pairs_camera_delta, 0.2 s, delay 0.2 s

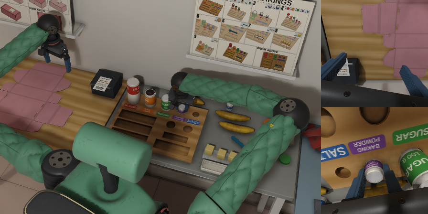R 100 5 1790, 6 53 85, -95 -23 21, 34. L -452 -187 1699, -1 68 73, -85 -39 35, 110. Camera 1359, 1 -68 -73

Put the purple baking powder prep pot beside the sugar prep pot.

R: position x=+0 y=+0 z=+0 rotation rx=-0.1 ry=+0.0 rz=+0.0 grip=+11 | L: position x=+0 y=+0 z=+0
